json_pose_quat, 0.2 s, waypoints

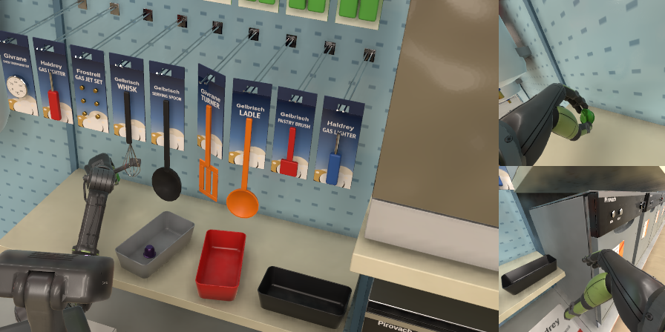R 467 -45 768, 40 64 -65, 91 -33 24, 96, tips 15 -12 123, 21 106 124, 4 106 125, -13 107 122, -28 104 102. L 340 821 716, 36 43 -83, 10 -90 -42, 24, tips 15 -25 125, 24 -65 126, 6 -64 125, -10 -41 57, -21 -41 52. Camera -50 -766 1802, 40 74 -54, 90 -44 6
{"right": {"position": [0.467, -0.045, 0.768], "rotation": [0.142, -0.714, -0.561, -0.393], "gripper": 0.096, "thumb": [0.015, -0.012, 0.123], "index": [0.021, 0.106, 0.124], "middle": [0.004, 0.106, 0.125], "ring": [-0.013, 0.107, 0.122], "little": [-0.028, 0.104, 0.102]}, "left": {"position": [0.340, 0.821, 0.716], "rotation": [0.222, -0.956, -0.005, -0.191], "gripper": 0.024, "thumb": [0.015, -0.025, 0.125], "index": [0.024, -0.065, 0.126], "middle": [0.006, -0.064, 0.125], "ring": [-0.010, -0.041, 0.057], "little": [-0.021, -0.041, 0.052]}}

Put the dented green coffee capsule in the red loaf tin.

{"left": {"position": [0.355, 0.785, 0.725], "rotation": [0.305, -0.926, 0.101, -0.196], "gripper": 0.010, "thumb": [0.017, -0.038, 0.122], "index": [0.023, -0.058, 0.124], "middle": [0.006, -0.059, 0.123], "little": [-0.021, -0.041, 0.051]}}
